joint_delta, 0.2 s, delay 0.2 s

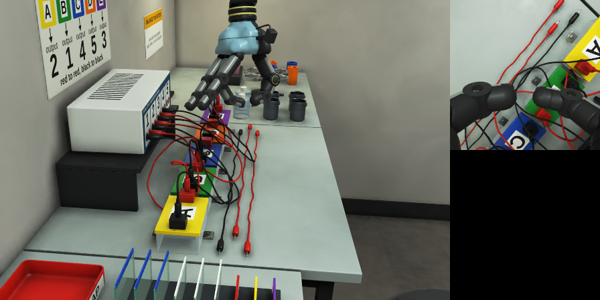R joints -8 34 24 105 2 47 -30, 586 342 244, -19 19 -96, 55 83 6, 16, tips 0 -21 158, 30 125 157, 0 18 160, -30 123 158. Torso joints 580. Base. Camera 214 1235 550, 39 -83 -39, -90 -44 2

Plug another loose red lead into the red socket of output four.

R347460438569504455783501t500500500i500500500m500500500r500503497 B500500500
